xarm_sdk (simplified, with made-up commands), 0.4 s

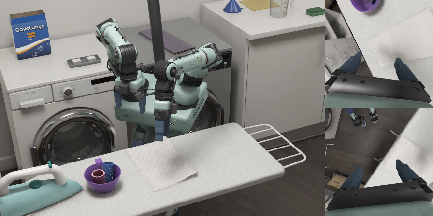R 367 86 1030, 0 0 -100, 5 100 0, 94. L 509 277 1034, 33 6 -94, -93 -17 -34, 94. Camera 1901 891 2002, -80 -35 -49, -39 92 -3
right.set_servo_cartesian([367.0, 85.7, 1030.4, 179.8, 0.2, 176.9])
right.set_gripper_position(849)
left.set_servo_cartesian([509.2, 277.2, 1033.9, -160.1, 0.0, -79.8])
left.set_gripper_position(849)

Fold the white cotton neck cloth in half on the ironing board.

right.set_servo_cartesian([364.6, 84.3, 1033.7, 179.9, 0.0, 176.9])
right.set_gripper_position(850)
left.set_servo_cartesian([506.4, 276.5, 1037.1, -160.4, -0.1, -80.0])
left.set_gripper_position(850)
